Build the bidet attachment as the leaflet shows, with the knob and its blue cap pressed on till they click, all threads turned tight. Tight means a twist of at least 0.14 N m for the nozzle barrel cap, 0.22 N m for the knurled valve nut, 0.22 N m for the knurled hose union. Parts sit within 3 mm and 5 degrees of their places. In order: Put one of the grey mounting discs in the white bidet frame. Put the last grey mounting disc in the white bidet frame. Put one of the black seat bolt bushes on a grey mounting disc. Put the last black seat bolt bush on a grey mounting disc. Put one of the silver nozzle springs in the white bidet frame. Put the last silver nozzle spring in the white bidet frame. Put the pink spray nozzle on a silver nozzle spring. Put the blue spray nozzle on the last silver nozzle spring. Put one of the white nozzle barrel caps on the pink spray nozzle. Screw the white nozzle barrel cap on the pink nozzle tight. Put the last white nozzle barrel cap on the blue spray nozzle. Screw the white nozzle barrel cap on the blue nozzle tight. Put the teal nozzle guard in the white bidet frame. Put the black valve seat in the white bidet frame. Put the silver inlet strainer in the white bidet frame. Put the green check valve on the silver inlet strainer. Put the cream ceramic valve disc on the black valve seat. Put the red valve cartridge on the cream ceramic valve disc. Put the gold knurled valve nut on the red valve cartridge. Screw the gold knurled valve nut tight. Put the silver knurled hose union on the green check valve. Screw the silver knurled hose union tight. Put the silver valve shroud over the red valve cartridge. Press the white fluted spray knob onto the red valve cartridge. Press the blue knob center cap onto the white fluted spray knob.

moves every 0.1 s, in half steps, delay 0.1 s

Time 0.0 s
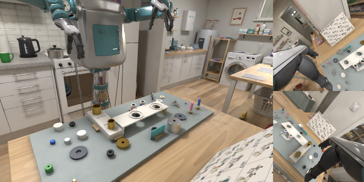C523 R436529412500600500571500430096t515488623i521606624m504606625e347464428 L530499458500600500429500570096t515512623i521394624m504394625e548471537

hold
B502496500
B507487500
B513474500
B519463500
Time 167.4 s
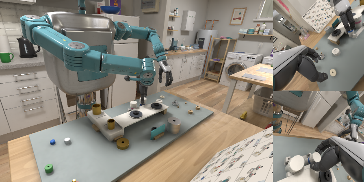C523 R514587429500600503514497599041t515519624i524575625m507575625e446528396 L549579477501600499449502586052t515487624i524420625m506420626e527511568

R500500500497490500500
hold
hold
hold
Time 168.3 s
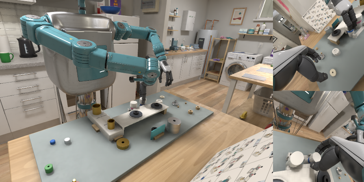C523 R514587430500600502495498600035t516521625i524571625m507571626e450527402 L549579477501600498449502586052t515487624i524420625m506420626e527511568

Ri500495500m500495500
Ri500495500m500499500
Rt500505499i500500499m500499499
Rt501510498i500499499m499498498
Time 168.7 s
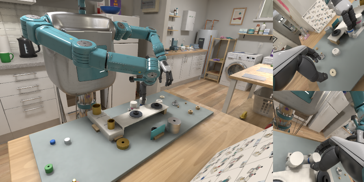C523 R514587430500600502495498600033t515519625i524567626m507567626e450527402 L549579477501600498449502586052t515487624i524420625m506420626e527511568

Rt501514498i499497499m499495498
hold
R500498500500506500500t500511498i499495499
R500500500500520500500
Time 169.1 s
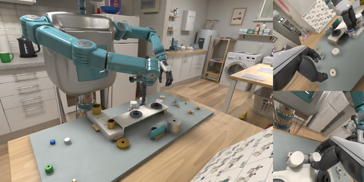C523 R514587430500600502495498600030t516522624i524568625m506568625e450527402 L549579477501600498449502586052t515487624i524420625m506420626e527511568

R500500500500540500500m500494498
R500500500501562499500
R501500499501574499500e445498426
R501500499500578500500
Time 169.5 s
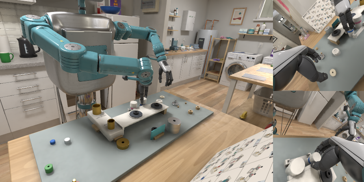C523 R514587430501600502530498595030t515522624i524568625m506568625e443529391 L549579477501600498449502586052t515487624i524420625m506420626e527511568

R501500499500580500500
R500500500501578499500
R499500501503574500500e475500477
R497500503503572500500e476540493
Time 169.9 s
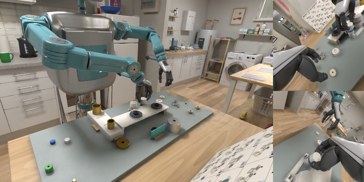C523 R514587429502600501578498563030t515523624i524567625m506568625e434524380 L549579477501600498449502586052t515487624i524420625m506420626e527511568

R499500501501580501500e479570510
R500500500500592500500
R501500499500602500500
R501500499500608500500
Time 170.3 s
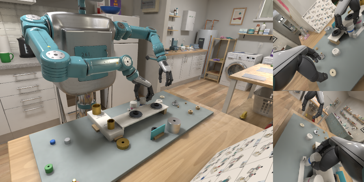C523 R514587430502600500600498506030t514523624i524567625m506568625e431535381 L549579477501600498449502586052t515487624i524420625m506420626e527511568

R501500499499610499500t503510498
R500500500499610501500e553518580
R500500500499610501500e562494584
R500500500499608501500e564476586
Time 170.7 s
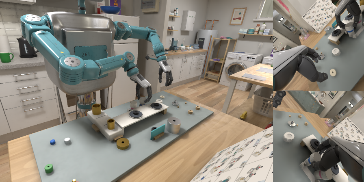C523 R514587429502600500573498432030t515522624i524567625m506568625e439543395 L549579477501600499449502586052t515487624i524420625m506420626e527511568

R499500501499596501500e555470580
R499500501497578503500e543472570
R499498501500550503500
R497498503500522503500
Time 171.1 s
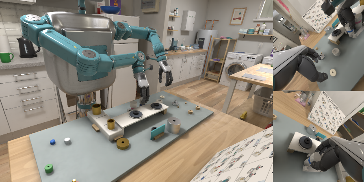C523 R514587429502600497518497402030t515523624i524567625m506568625e450537410 L549579477501600499449502586052t515487624i524420625m506420626e527511568

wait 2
Rt501507499i499497499m500496499
hold
Rt501505499i500498499m500497499
Rt500502500i500499500m500499500
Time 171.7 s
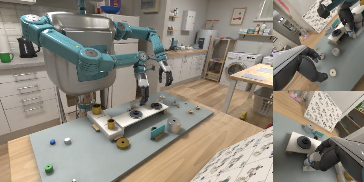C523 R514587429500600498513497401031t515522624i524568625m506569626e451537413 L549579477501600498449502586052t515487624i524420625m506420626e527511568

R500500500t500499500i501500500m500501500
R500500500500498500500t500499500i500501500
R500500500500490500500t500498500i500502500m500502500
R500500500500472500500t500498500i499503500m500502500
R500500500500450500500t500496500i500503500m500504500
R501500499500424500500t500498500i500504500m500504500e473486426
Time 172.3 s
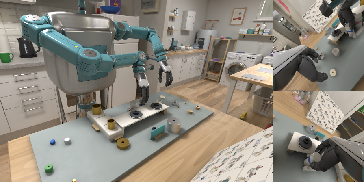C523 R514587430501600497523497403035t515520624i524570625m506571626e450537411 L549579477501600498449502586052t515487624i524420625m506420626e527511568

R500500497500408500500
R499500499501400501500t500501500e449498413
R499500501501398501500
R500500500501400499500
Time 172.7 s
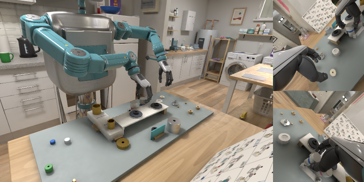C523 R514587430502600498577498436041t515518624i524574625m506575626e442535394 L549579477501600498449502586052t515487624i524420625m506420626e527511568

R500500500501400499500e457468436
R499500499501400501500
R500498497501404501500
R501498499503414500500
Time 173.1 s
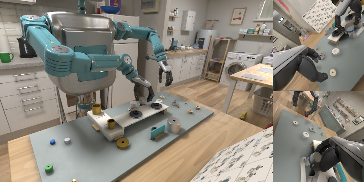C523 R513588430502600499600498497041t515519624i524574625m506575626e433530381 L549579477501600498449502586052t515487624i524420625m506420626e527511568

R504498499503426500500
R503498497503430500500
R503498497501430499500
R501500499501428499500
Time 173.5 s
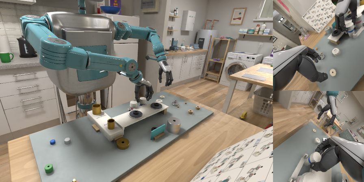C523 R513588430501600501583499555041t515519624i524574625m506575626e434524379 L549579477501600498449502586052t515487624i524420625m506420626e527511568

R501502501500424500500e536516543
R501500501500412500500
R501498501500410500500
R500500503500428500500
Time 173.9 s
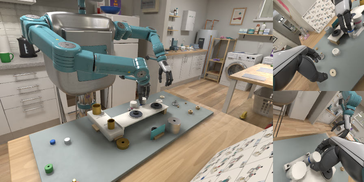C523 R514587429501600502533498595041t515519624i524574625m506575626e441528388 L549579477501600499449502586052t515487624i524420625m506420626e527511568

R499500501500452500500
R499500499500476500500
R500500500
R500500500497500500500
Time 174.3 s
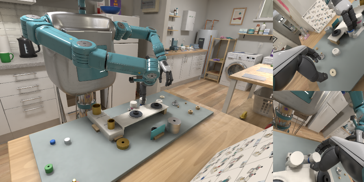C523 R514587430500600504494496600041t515519624i524574625m506575626e450527402 L549579477501600498449502586052t515487624i524420625m506420626e527511568

hold
hold
Rt500505500i500496500m500495499
Rm500494499
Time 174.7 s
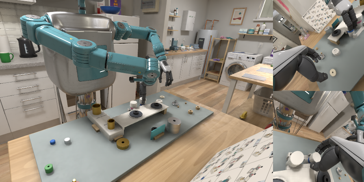C523 R514587430500600503494497600041t515519624i524574625m506575626e450527402 L549579477501600498449502586052t515487624i524420625m506420626e527511568

Rt500505500i500495500
Rt500499500i500496500m500495500
Rt500499500i500496500m500501500
Ri500495500m500501500
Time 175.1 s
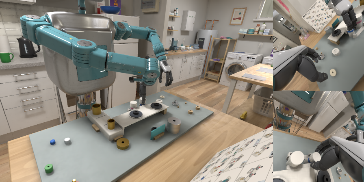C523 R514587430500600503494497600033t515521625i524569625m506569625e450527402 L549579477501600498449502586052t515487624i524420625m506420626e527511568

Rt500503500i499500500m500499500
Rt500508499i499499500m500496500
Rm500496499
Ri500497499
R500500500500506500500t500507499m500496499
R501500499500518500500
R501500499500534500500t500507498e471502450
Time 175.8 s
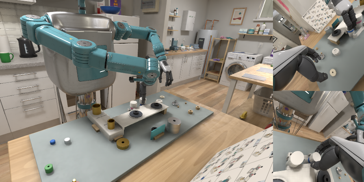C523 R514587430500600502496498600031t515522625i524568625m507569625e450527401 L549579477501600498449502586052t515487624i524420625m506420626e527511568

R500500500500556500500
R501500499500574500500t501508498i499496499
R501500499500580500500t501509498m500495498
R501500499501580499500t501510498e458472446
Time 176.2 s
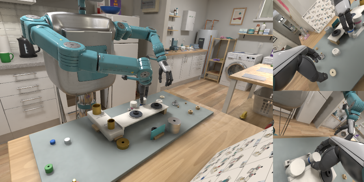C523 R514587430500600502527498596031t515523624i524568625m507569625e441528388 L549579477501600498449502586052t515487624i524420625m506420626e527511568

R501500499501576499500
R500500500501570499500e483470474
R499500501501566499500e483504486
R499500501501568501500e482546498
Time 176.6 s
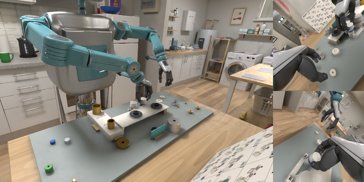C523 R514587429502600501579498561030t515523624i524568625m507568625e434521379 L549579477501600498449502586052t515487624i524420625m506420626e527511568

R499502501501580501500e487566513
R501500499500594500500
R501500499499602499500
R503500500499608499500
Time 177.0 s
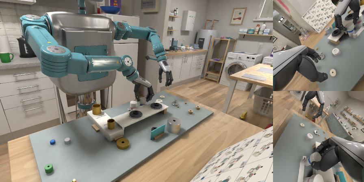C523 R514587430502600501600498507030t515523624i524568625m507569625e432532381 L549579477501600498449502586052t515487624i524420625m506420626e527511568

R501500499500610500500
R501500499499610501500e555516583
R500500500499610501500
R500500500499606501500e552496594
